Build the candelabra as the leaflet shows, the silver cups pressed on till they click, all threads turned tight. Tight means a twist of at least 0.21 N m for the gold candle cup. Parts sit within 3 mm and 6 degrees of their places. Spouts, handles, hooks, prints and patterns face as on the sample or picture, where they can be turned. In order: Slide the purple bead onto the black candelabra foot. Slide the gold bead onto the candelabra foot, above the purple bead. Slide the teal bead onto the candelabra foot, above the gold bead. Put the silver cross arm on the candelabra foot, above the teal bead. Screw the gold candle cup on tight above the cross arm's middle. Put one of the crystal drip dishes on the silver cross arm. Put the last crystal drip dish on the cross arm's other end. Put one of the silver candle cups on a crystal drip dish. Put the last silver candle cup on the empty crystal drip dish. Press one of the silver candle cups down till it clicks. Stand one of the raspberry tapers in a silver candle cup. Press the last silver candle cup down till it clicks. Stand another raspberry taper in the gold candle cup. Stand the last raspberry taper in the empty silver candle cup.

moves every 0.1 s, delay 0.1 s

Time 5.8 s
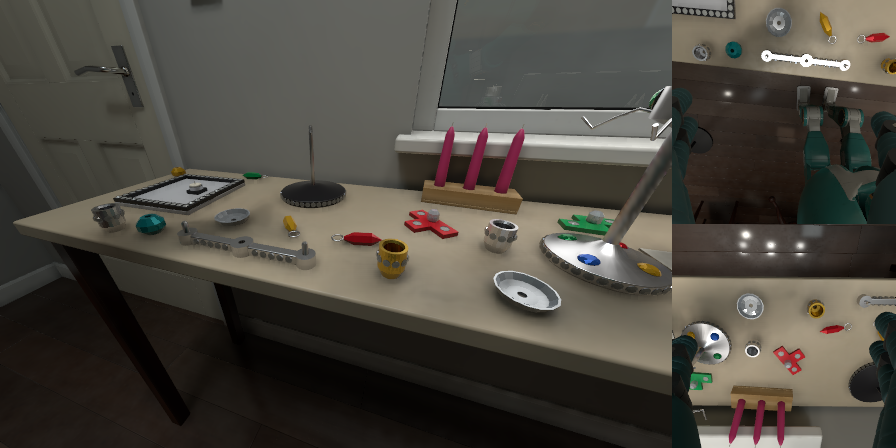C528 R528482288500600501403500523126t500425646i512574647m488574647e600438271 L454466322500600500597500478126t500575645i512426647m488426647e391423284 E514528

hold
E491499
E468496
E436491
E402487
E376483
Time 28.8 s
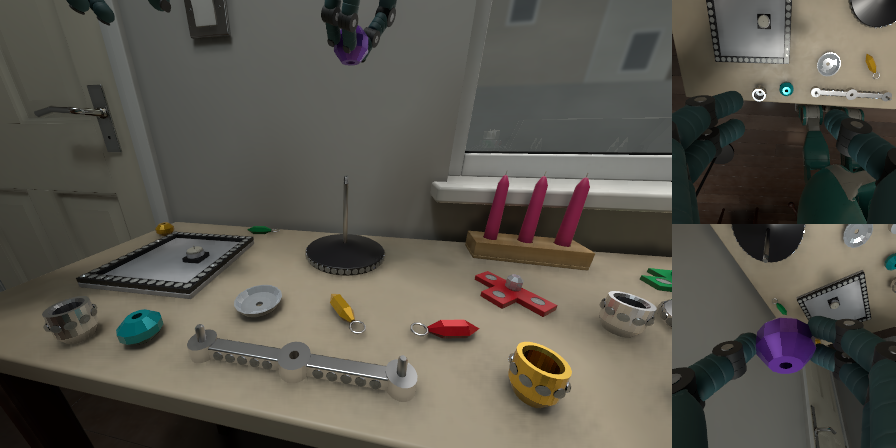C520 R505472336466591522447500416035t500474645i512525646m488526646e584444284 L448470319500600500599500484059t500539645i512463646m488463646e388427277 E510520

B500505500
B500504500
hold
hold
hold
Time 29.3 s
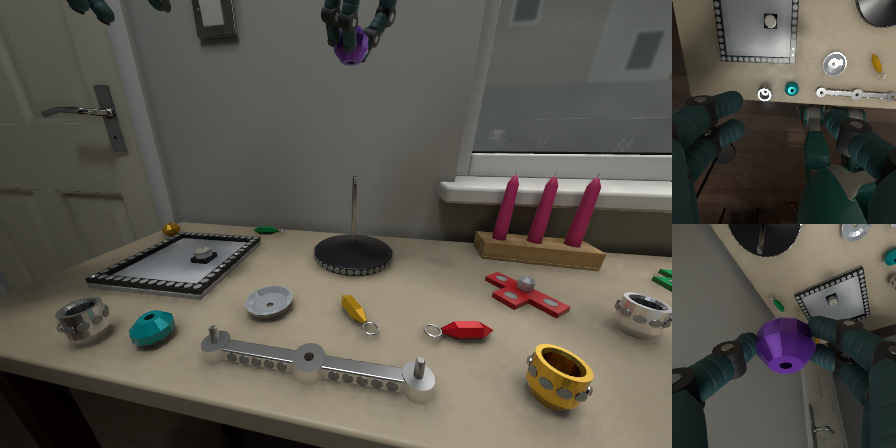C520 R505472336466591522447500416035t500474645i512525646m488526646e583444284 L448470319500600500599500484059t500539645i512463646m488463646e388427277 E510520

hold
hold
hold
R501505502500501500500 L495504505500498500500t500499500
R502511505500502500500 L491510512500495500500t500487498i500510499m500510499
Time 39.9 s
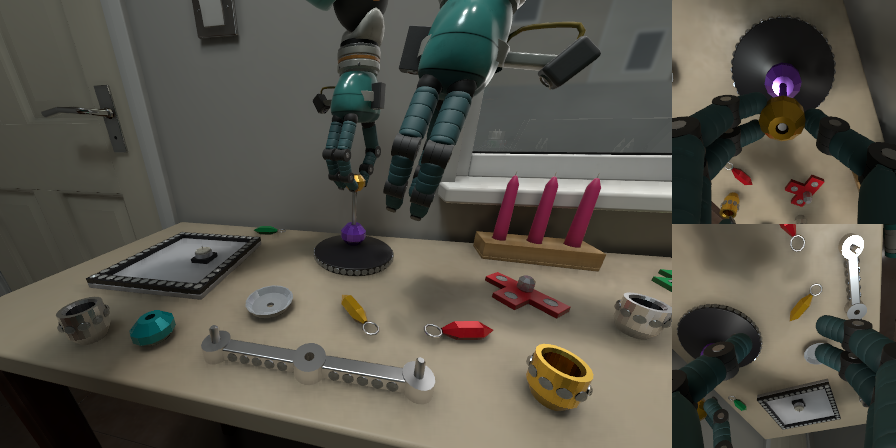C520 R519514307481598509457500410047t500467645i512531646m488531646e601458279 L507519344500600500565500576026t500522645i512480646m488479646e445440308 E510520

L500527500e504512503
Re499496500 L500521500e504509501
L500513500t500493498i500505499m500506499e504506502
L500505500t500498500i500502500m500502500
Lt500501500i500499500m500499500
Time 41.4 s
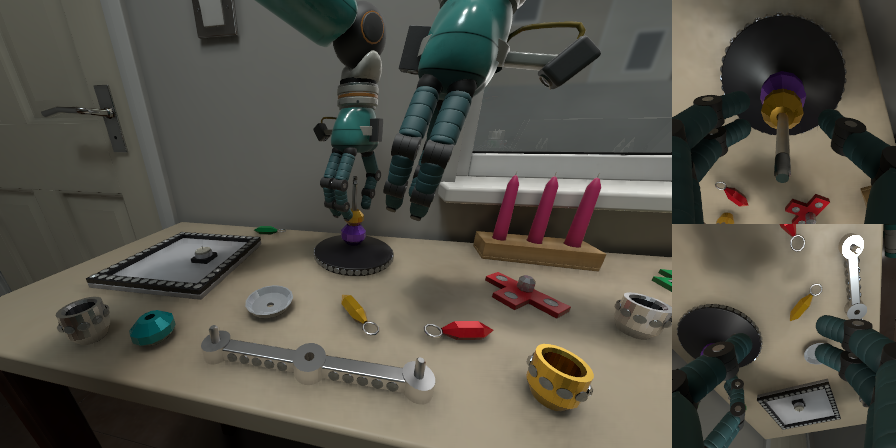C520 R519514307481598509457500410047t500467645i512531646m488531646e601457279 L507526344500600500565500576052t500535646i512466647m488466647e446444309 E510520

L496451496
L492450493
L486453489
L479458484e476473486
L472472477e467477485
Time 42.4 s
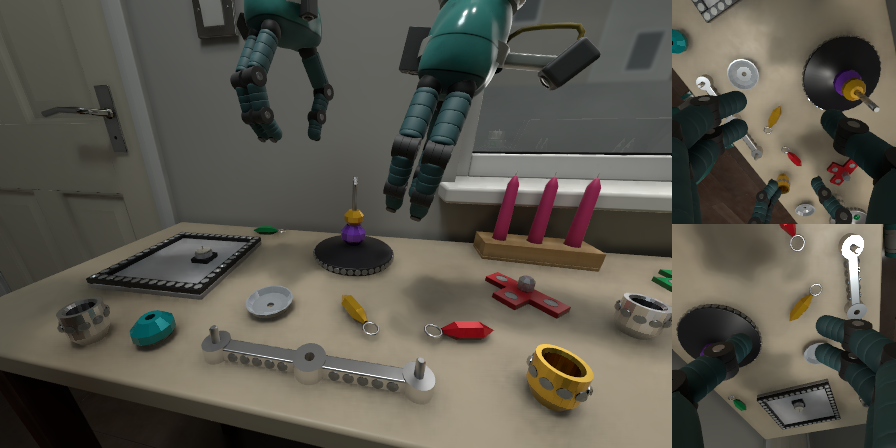C520 R519514307481598509457500410047t500467645i512531646m488531646e601457279 L484500325500600501565499576054t500536646i512465647m488465647e419424296 E510520

L466529472
L467531473
L468532473
L469534474
L469534474
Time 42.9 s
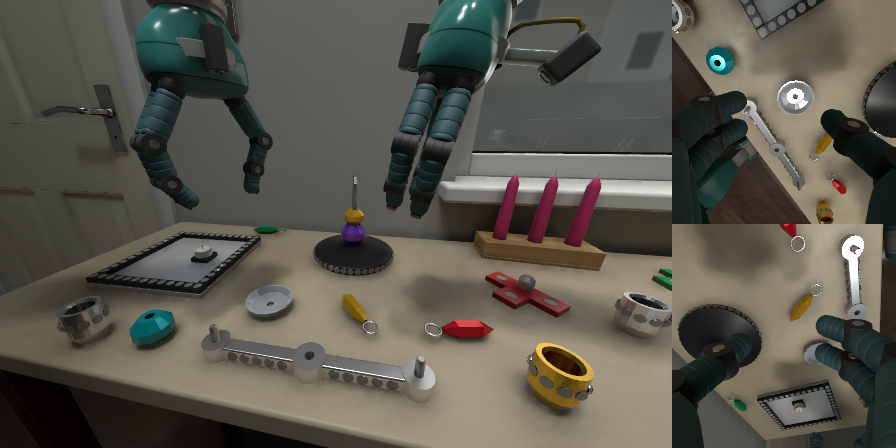C520 R519514307482598509457500410047t500467645i512531646m488531646e601457279 L466516310500600501565499576054t500536646i512465647m488465647e401429290 E510520

L471533475
L475529479e481512491
L479524483e486509492
R500501500 L485517488
L491512492
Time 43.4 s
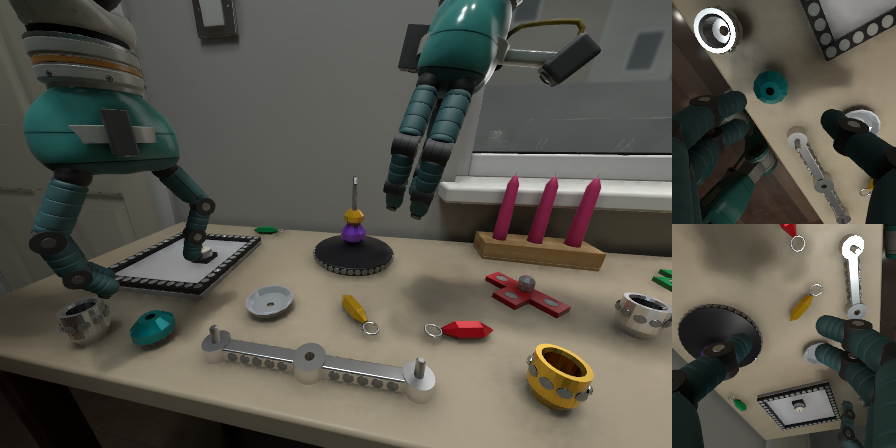C520 R519514307482598509457500410047t500467645i512531646m488531646e601457279 L452531299500600501565500576054t500536646i512465647m488465647e389436285 E510520

L496505496
L498502498
hold
hold
L500508501t500496500i500504500m500504500
L501518501t500495500i500505500m500505500
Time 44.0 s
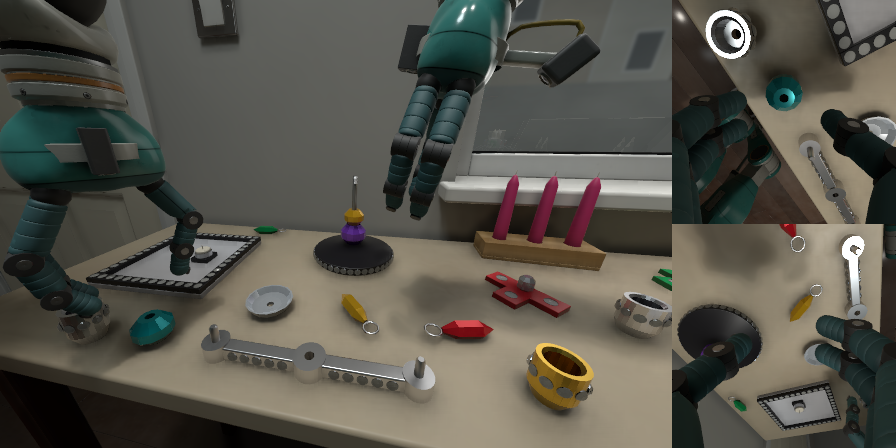C520 R519514307482598509457500410047t500467645i512531646m488531646e600457279 L451533297500600501565500576054t500536646i512465647m488465647e387438284 E510520

L501525501t500495500i500505500m500505500e506517513
L501527500t500498500i500501500m500502500
L500523500t500493499i500505499m500505499
L500516500t500495500i500505500m500505500
L500508500t500495500m500505500
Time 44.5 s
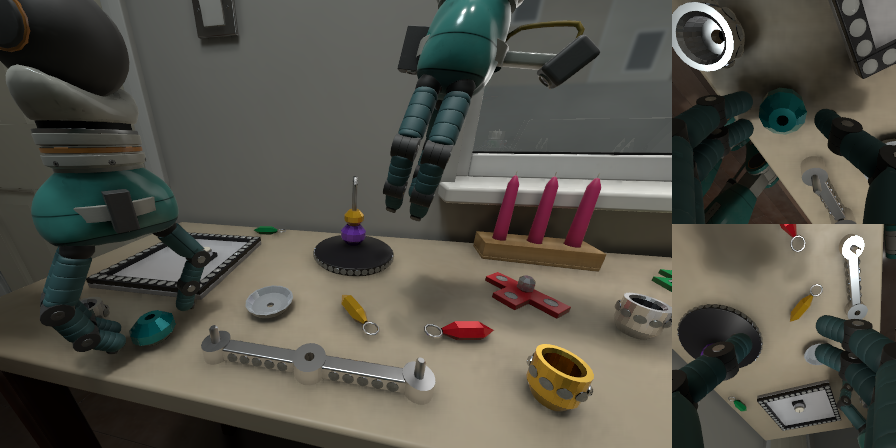C520 R519514307482598509457500410047t500467645i512531646m488531646e600457279 L451545298500600501565500576044t500531645i512470646m488470647e390445290 E510520

Lt500496500i500504500m500505500
Lt500495500i500505500m500505500
Lt500495500i500505500m500505500
Lt500501500i500505500m500499500
Lt500498500i500501500m500502500
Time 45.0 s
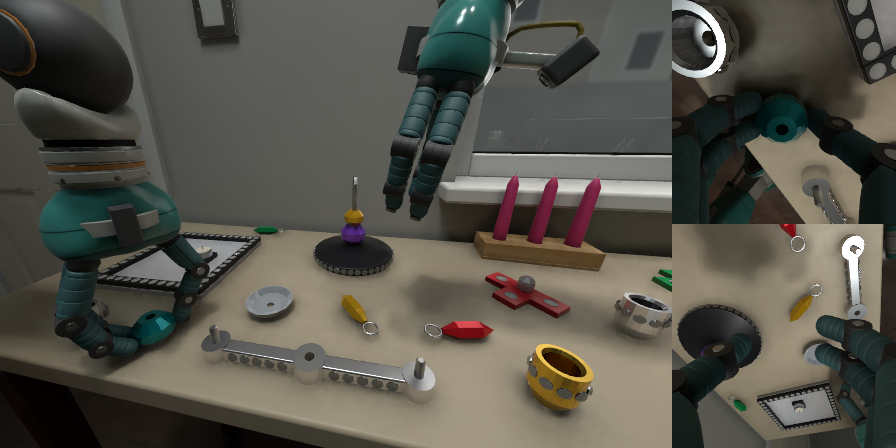C520 R519514307482598509457500410047t500467645i512531646m488531646e600457279 L451547298500600501565500576031t500524646i512477647m488475647e391446291 E510520

L500499500t500492497i500504498m500506498
L501494501t500486495i500507497m500510497
L503486502t500489497i500507498m500508498
L509478507t500490497m500508498
L517472513
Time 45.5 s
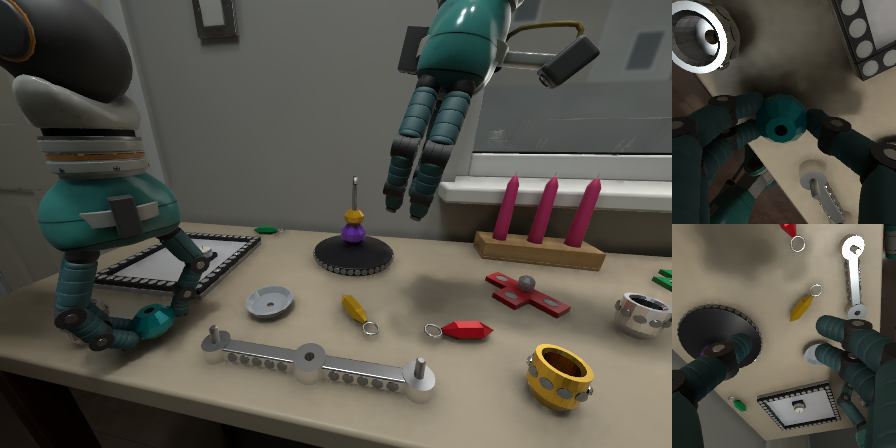C520 R519514307482598509457500410047t500467645i512531646m488531646e600457279 L451545298500600501565500576029t500523645i512478646m488476647e390445290 E510520

L524467519t500490497i500508498m500509498e517482506
L528465523e522480508
L531465524t500489497
L532466525
L533468526m500510497
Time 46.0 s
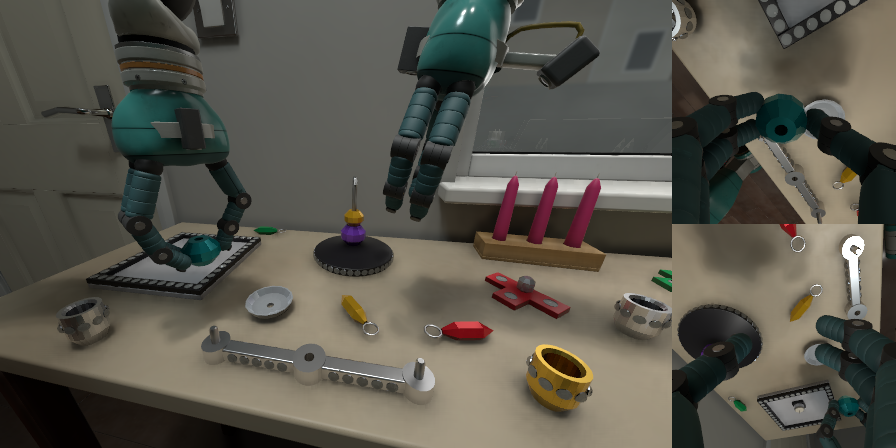C520 R519514307482598509457500410047t500467645i512531646m488531646e600457279 L464527308500600501565500576029t500523645i512478646m488476647e399436293 E510520

L534471527t500488496
L536473528i500509498
L536474528e536490510
L537476529m500511497
L538478530t500487496i500509497
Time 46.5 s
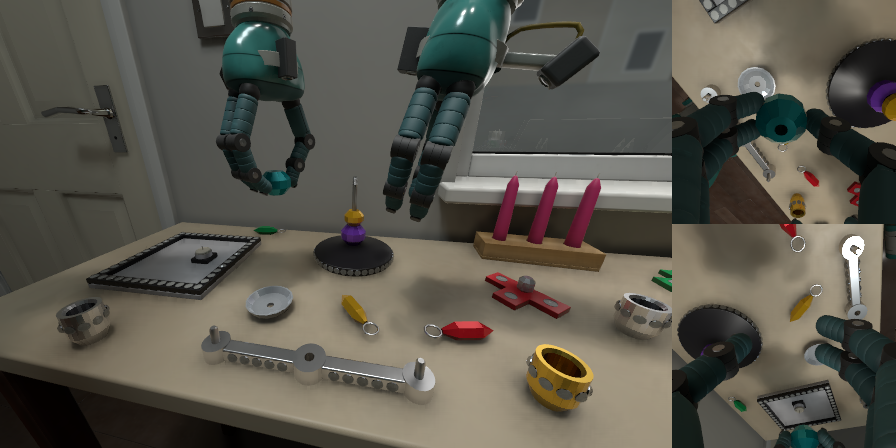C520 R519514307482598509457500410047t500467645i512531646m488531646e600457279 L482512322500600500565500576029t500523645i512478646m488476647e416431299 E510520

L538482530
L537486530i500510497
L534490527t500487495
L528493522
L520496516
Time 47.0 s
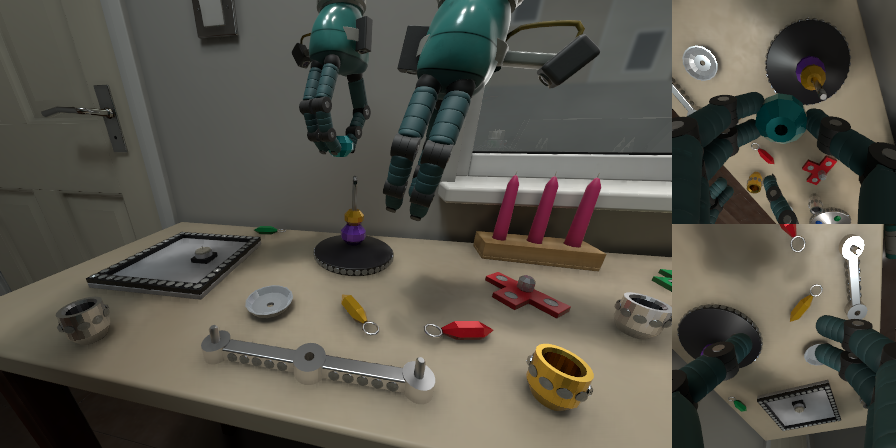C520 R519514307482598509457500410047t500467645i512531646m488531646e600457279 L502502338500600500565501576028t500523645i512478646m488476647e437432304 E510520

L513499510
L506500505
hold
hold
hold
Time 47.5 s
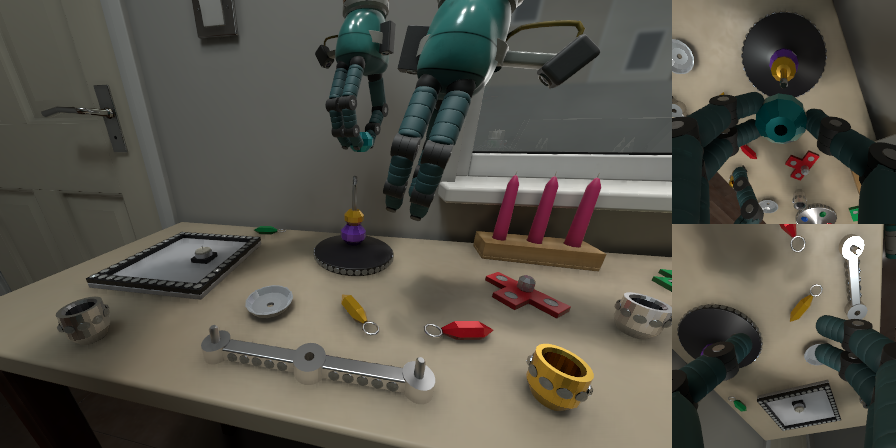C520 R519514307482598509457500410047t500467645i512531646m488531646e600457279 L508501343500600500565500576028t500523645i512478646m488476647e445434305 E510520

L499505501
L498510502499500500500
L497514503
L497516504499500500500
L498514503
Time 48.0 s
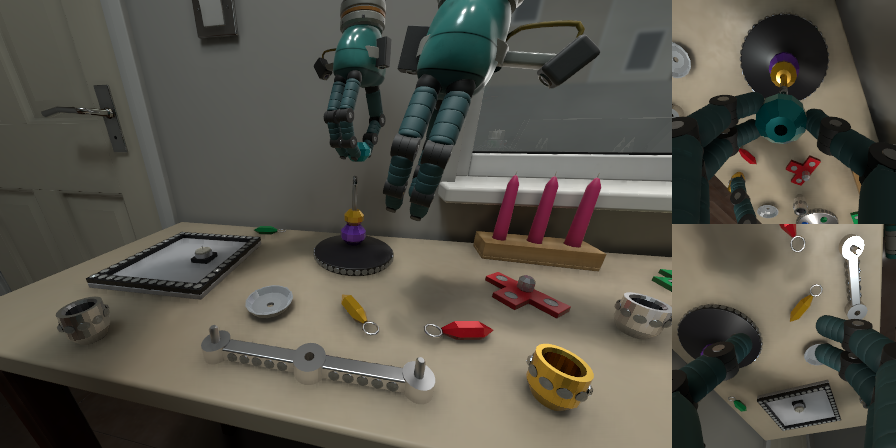C520 R519514307482598509457500410047t500467645i512531646m488531646e600457279 L508506344500600499565501576028t500523645i512478646m488476647e445436306 E510520

L498512502
L499508501
L499507500
L500506500
L500505500
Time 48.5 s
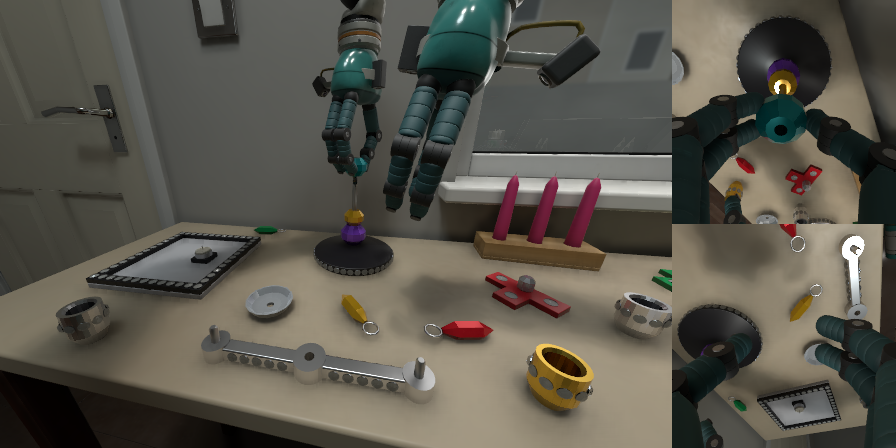C520 R519514307482598509457500410047t500467645i512531646m488531646e600457279 L507511345500600499565501576028t500523645i512478646m488476647e444439307 E510520

L500503500
hold
hold
hold
L500508500
L500516500e503505502
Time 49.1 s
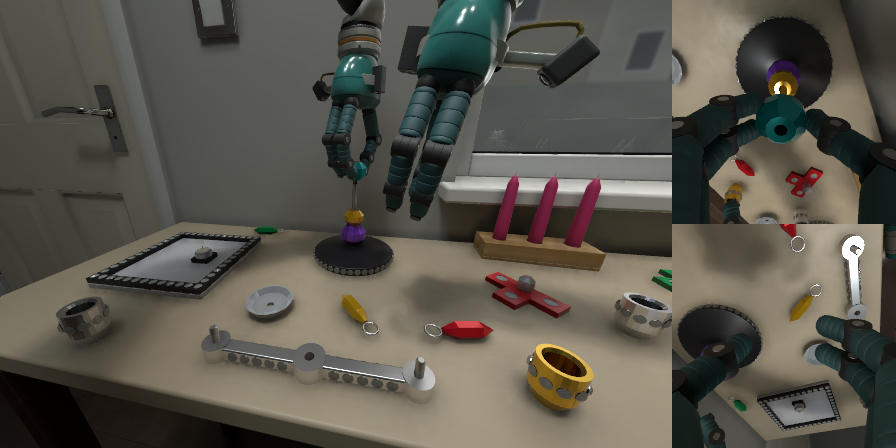C520 R519514307482598509457500410047t500467645i512531646m488531646e600457279 L507512345500600499565501576028t500523645i512478646m488476647e444440308 E510520

L500524500e506509504
L500526500
L500522500500500500500
L500516500t500490497i500508498m500509498
Lt500497499i500503499m500503499
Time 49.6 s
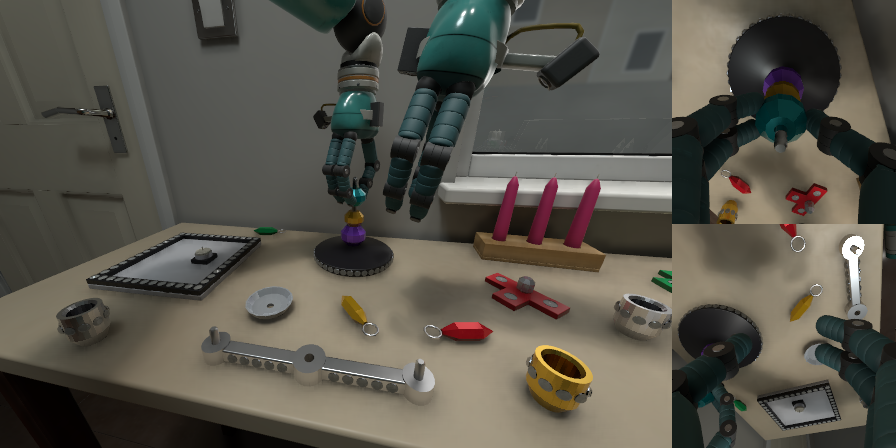C520 R519514307482598509457500410047t500467645i512531646m488531646e600457279 L507524345500600498565501576028t500523645i512478646m488476647e446445309 E510520

Lt500501500i500499500m500499500
Lt500502500i500498500m500498500
Lt500503500i500497500m500497500
Lt500504500i500496500m500496500
Lt500505500i500494500m500495500
Lt500504500m500497500
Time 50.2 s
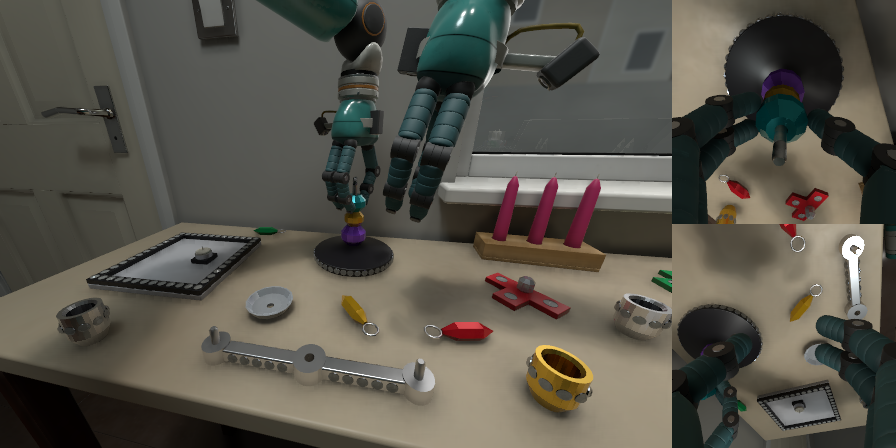C520 R519514307482598509457500410047t500467645i512531646m488531646e600457279 L507525345500600499565501576036t500527645i512475646m488473647e446446309 E510520

R499500499 L500499500t500503500
R495501496500498499500 L500492500t500504500i500496500m500497500
R488503491499496498500 L499483500
R478511484498494496500 L494472500t500503500
R469521479497492494500 L486466499
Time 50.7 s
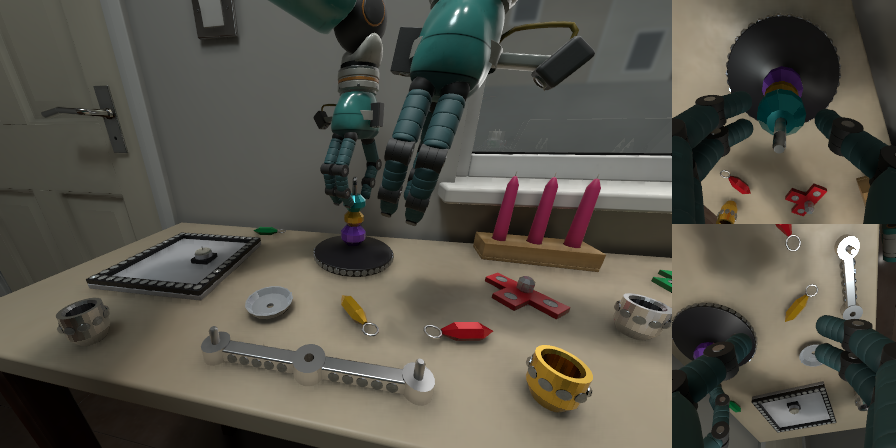C520 R516515305483598508459500409047t500467645i512531646m488531646e598457280 L507522345500600499565501576047t500532645i512468647m488468647e445444309 E510520

R464527477498490492500 L473468497
R463530476498489492500 L461476494
R466528478498490493500 L453486493e456486489
R471524482498492494500 L450494493500500500500e454490487
R480517487499494496500 L450501492e454495486
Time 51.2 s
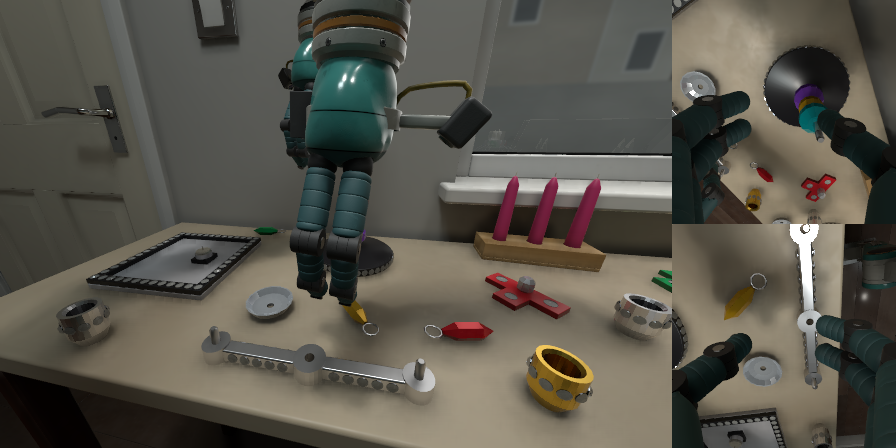C520 R499528294495600501476500403047t500467645i512531646m488531646e576463290 L491508343500600499565501576049t500534645i512467647m488467647e429435305 E510520

R487510492500496498500 L450504492500500500500
R494505495 L450507492500500500500
R498502498 L452508493
R500500500500500500500 L458508494
L465507495500500500500
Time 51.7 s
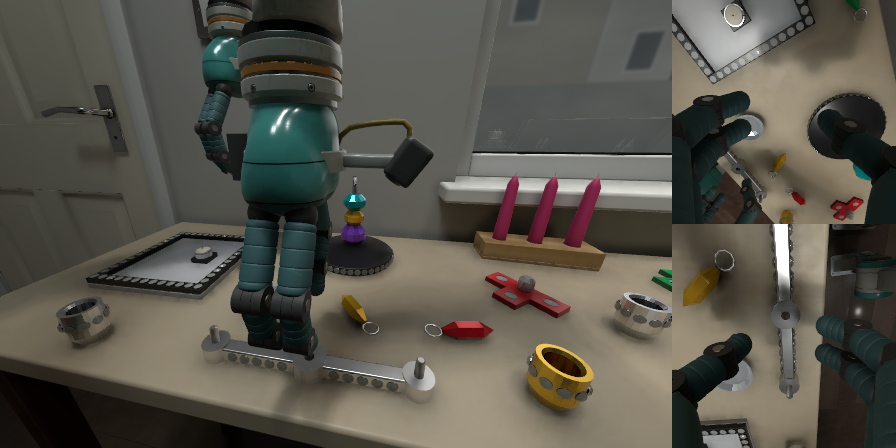C520 R493534289500600501482500402047t500467645i512531646m488531646e567466292 L464510338501600500565500576049t500534645i512467647m488467647e405435296 E510520

L475506496
L484504497
L492502499
hold
L500500500
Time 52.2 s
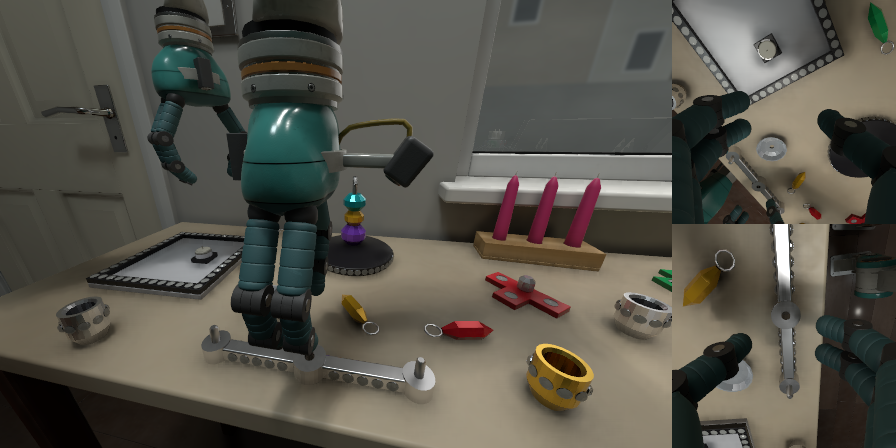C520 R493534289500600501482500402047t500467645i512531646m488531646e567466292 L452512337501600500565500576049t500534645i512467647m488467647e396437291 E510520

hold
R500501500t500503500i500497500m500498500
R500508500t500505500i500495500m500496500
R500517500
R501524500t500504500i500496500m500496500
R501528500t500504500i500495500m500496500e497513500
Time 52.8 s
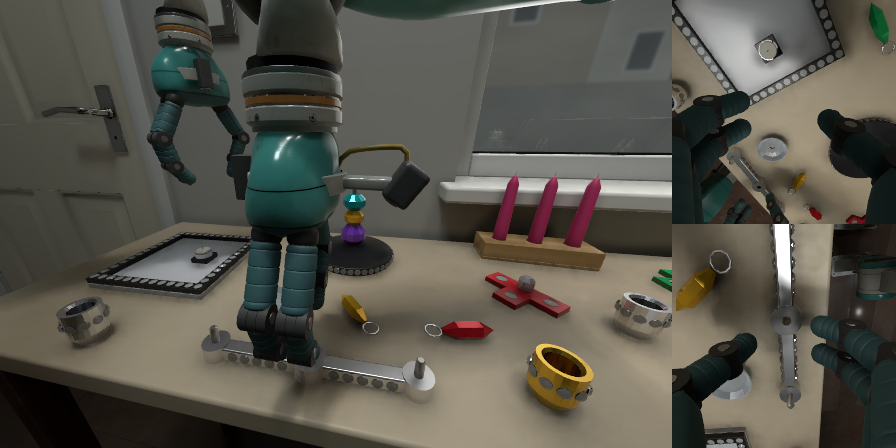C520 R493539289500600500482500402039t500472645i512527646m488528646e567468292 L452513336501600500565500576049t500534645i512467647m488467647e396437291 E510520

R500524500t500504500i500495500m500496500
R500516500t500504500i500495500m500496500
R500508500t500504500i500495500m500496500
R500503500t500504500i500495500m500496500
Rt500504500i500501500m500496500
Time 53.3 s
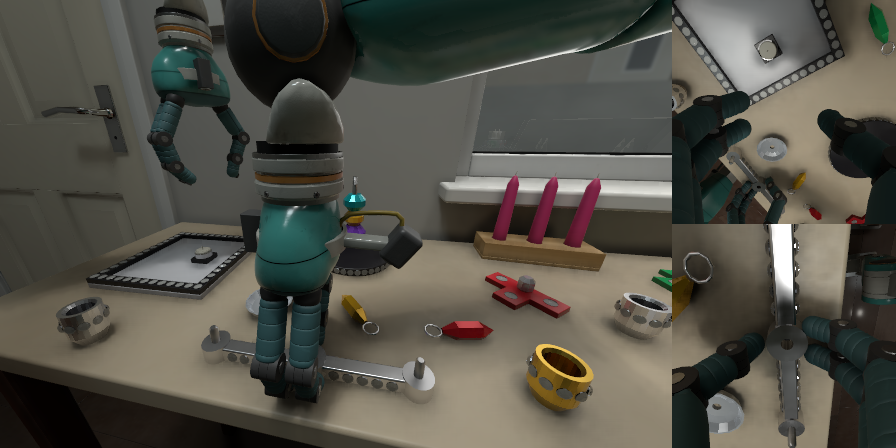C520 R493548290500600500482500402027t500477645i512520647m488522646e566473292 L452513336501600500565500576049t500534645i512467647m488467647e396437291 E510520

Rt500504500i500502500m500496500
Rt500499500m500496501
Rt500502499i500498499m500499500
R500499500t500510497i500491498m500493498
R500492501t500516494i500487496m500490496
R501482503
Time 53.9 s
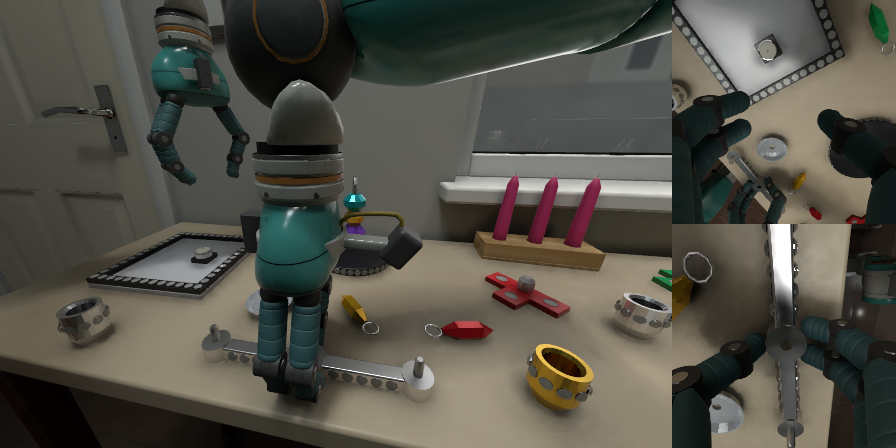C520 R493548290500600501482500402022t500480645i512520646m488519647e566473292 L452513336501600500565500576049t500534645i512467647m488467647e396437291 E510520

R503471512t500514495i500488497m500489496
R506464523t500515495i500487496m500488496
R508462532t500517493i500486495m500486495
R509464537t500519492i500484494m500485494
R510466540m500484494
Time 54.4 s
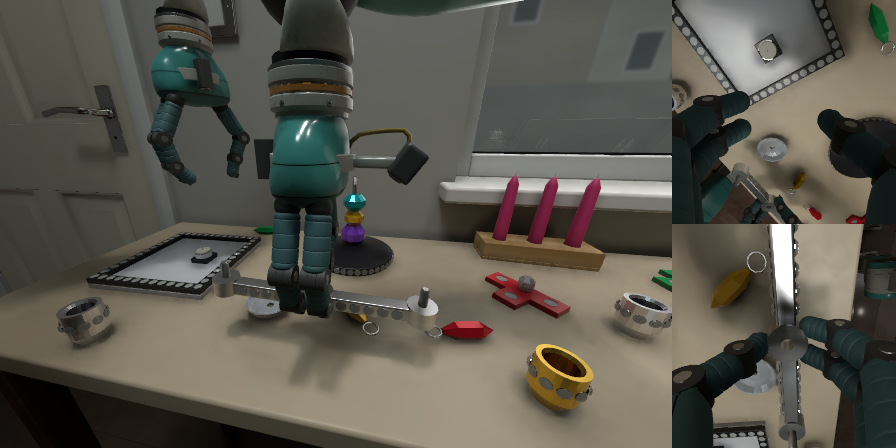C520 R495533298500600501482501402019t500482645i512519646m488518646e569465292 L452513336501600500565500576049t500534645i512467647m488467647e396437291 E510520

R510467542t500519491
R510469543i500484494e497484499
R511470544e495484499
R511470543 Le501497499
R511471542
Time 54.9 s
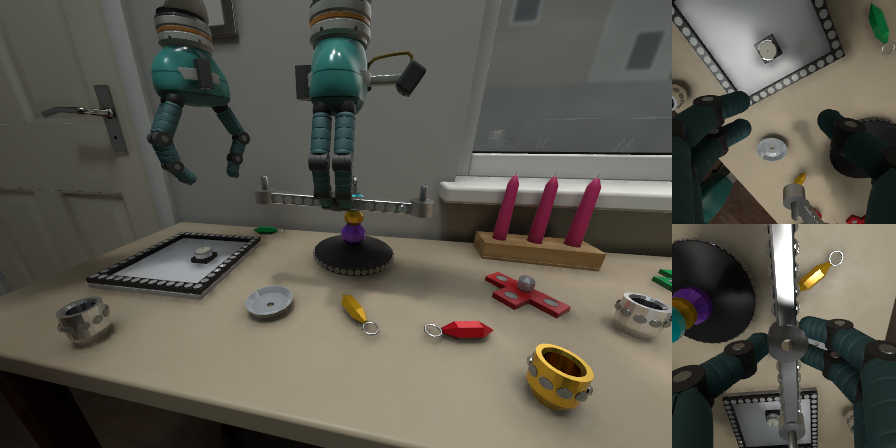C520 R501515321499600500482500402019t500482645i512519646m488518646e570456291 L452512337501600500565500576049t500534645i512467647m488467647e396437291 E510520

R509475538
R507480532
R505485523
R504490515
R503495508
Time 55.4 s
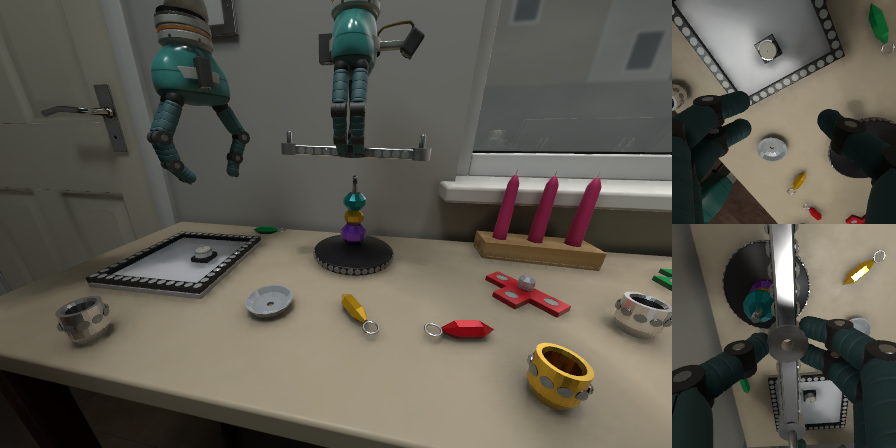C520 R505502339499600500482500402019t500482645i512519646m488518646e563452291 L452512337501600500565500576049t500534645i512467647m488467647e396436291 E510520

hold
hold
hold
R500504503500501499500
R501510506499500499500
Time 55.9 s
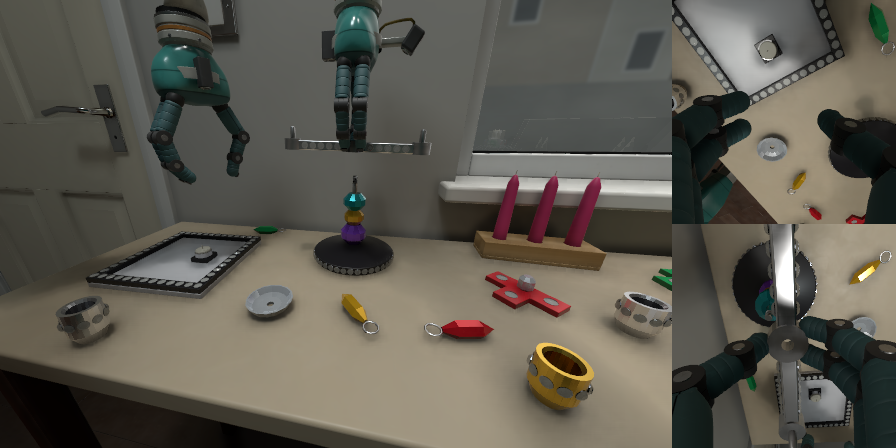C520 R506501341499600500482500402019t500482645i512519646m488518646e561452291 L452512337501600500565500576049t500534645i512467647m488467647e396436291 E510520

R501515508498500498500
R501516509
R501514508499500499500
R501511506
R501508503
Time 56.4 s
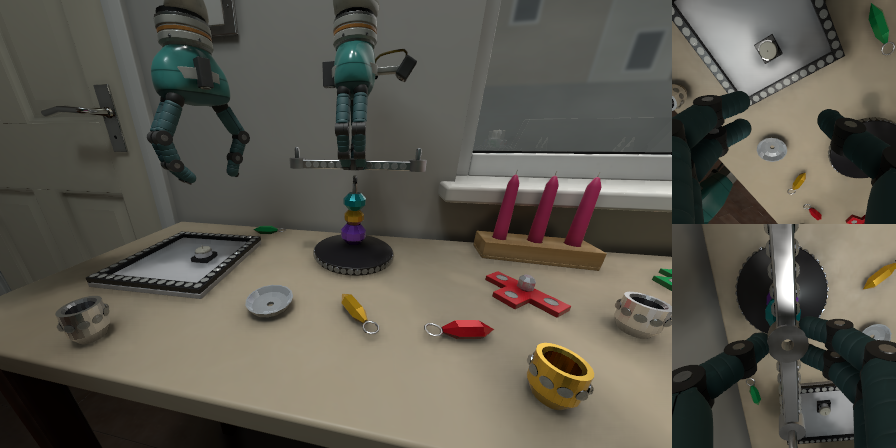C520 R506509345502600498482498402019t500482645i512519646m488518646e557456292 L452512337501600500565500576049t500534645i512467647m488467647e396436291 E510520

R500506501
R500505500
R500505500e501498499
Re501498499
R500501500
